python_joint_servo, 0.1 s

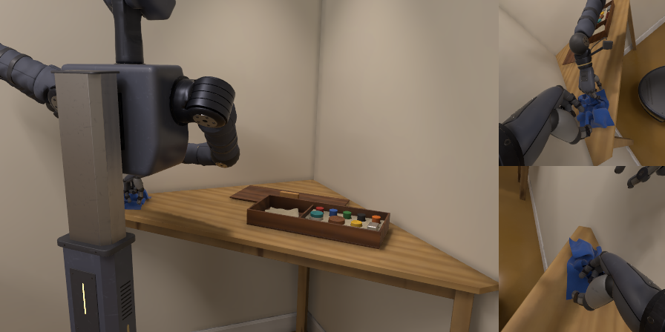R joints 54 -12 -89 69 59 -49 -7, 376 272 32, 0 0 -100, 4 100 0, 16, tips 15 25 124, 15 69 126, 6 43 74, -10 40 66, -22 39 60. L joints 29 118 -59 124 143 -34 -75, 316 406 202, 0 0 -100, -61 79 1, 17, tips 15 -25 125, 15 -69 125, 6 -43 75, -10 -40 66, -21 -39 60. Torso joints 747. Base. Camera -895 -743 550, 89 38 -24, 40 -92 1
right.servo_j([0.948, -0.211, -1.550, 1.204, 1.026, -0.855, -0.126])
right.gripper.move(0.016)
right.move_thumb(0.015, 0.025, 0.124)
right.move_index(0.015, 0.069, 0.126)
right.move_middle(0.006, 0.043, 0.074)
right.move_ring(-0.010, 0.040, 0.066)
right.move_little(-0.022, 0.039, 0.060)
left.servo_j([0.498, 2.065, -1.035, 2.160, 2.498, -0.590, -1.313])
left.gripper.move(0.017)
left.move_thumb(0.015, -0.025, 0.125)
left.move_index(0.015, -0.069, 0.125)
left.move_middle(0.006, -0.043, 0.075)
left.move_ring(-0.010, -0.040, 0.066)
left.move_little(-0.021, -0.039, 0.060)
torso.move(0.747)
base.move(0.000, 0.000, 0.000)

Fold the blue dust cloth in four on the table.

right.servo_j([0.936, -0.213, -1.555, 1.189, 1.023, -0.841, -0.137])
right.gripper.move(0.017)
right.move_thumb(0.015, 0.024, 0.124)
left.move_thumb(0.015, -0.024, 0.125)
left.move_ring(-0.010, -0.040, 0.067)
left.move_little(-0.021, -0.040, 0.060)
